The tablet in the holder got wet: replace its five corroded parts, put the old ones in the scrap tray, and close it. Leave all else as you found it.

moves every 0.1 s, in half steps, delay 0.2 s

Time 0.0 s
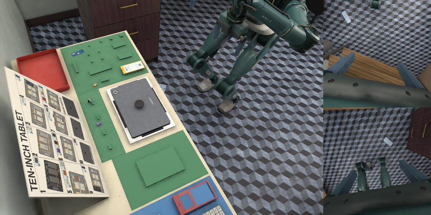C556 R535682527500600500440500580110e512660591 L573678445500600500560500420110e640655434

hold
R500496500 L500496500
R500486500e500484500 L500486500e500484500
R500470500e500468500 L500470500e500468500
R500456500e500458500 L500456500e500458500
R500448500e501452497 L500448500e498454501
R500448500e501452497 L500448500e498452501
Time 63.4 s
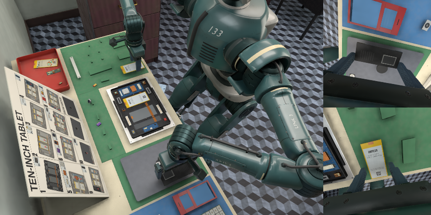C556 R480710444501600500458500591058e465645517 L518700322500600501410500457109e589638297

hold
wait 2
R500498500
R500498500500500500479
hold
hold
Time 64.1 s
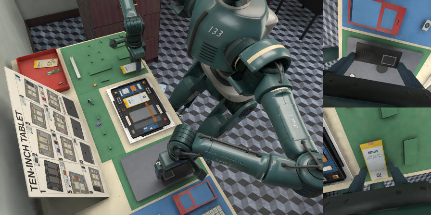C556 R480711444501600500458500591058e465645517 L518700322500600501410500457109e589638297

hold
hold
hold
R503476491
R506456474
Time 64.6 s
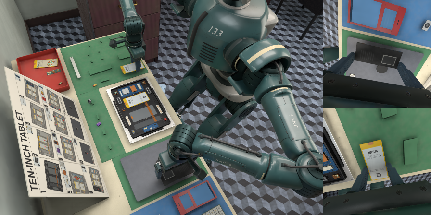C556 R480711444501600500458500591047e465645517 L518700322500600501410500457109e589638297

R513454445
R518468417e456486401
R523484396e457492374
R525494388498498501500e468500366
R528500389e482506369
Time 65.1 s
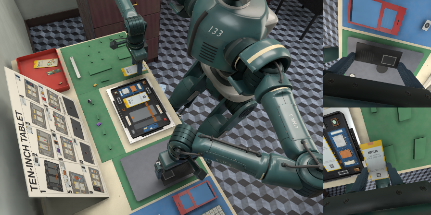C556 R483702431501600501458500591047e458642505 L518700322500600500410500457109e589638297

R528502389e493502374
R526500387e504504378
R524502391
R524508398498498501500
R520514409
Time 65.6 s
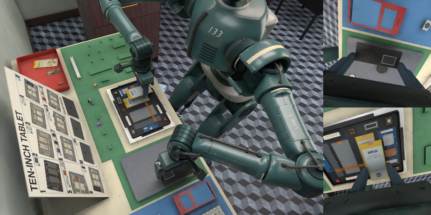C556 R490702401500600501458500591047e454643470 L518700322500600500410500457109e589638297

R512522433
R507528461
R501522484
hold
hold
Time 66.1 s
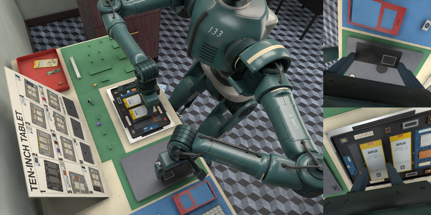C556 R494707383500600500457500590047e459646450 L518700322500600501410500457109e589638297

hold
R500504500
R501508502
R501510502
R501510502
R500510500
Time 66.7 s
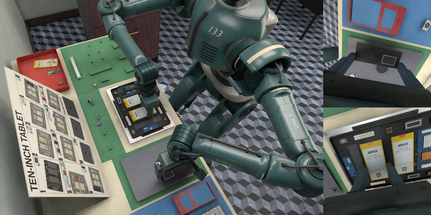C556 R494709383500600500457500590047e459647450 L518700322500600501410500457109e589638297

R500508500
hold
hold
R500502500502500499514
R498502501502500499507
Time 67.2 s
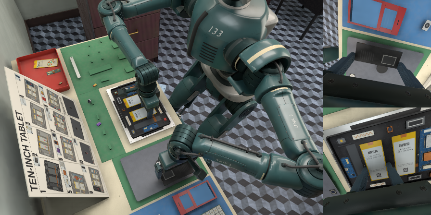C556 R494710383500600500457500590047e459648450 L518700322500600501410500457109e589638297

R500500500
hold
hold
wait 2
R500488500
R497478502500500500465
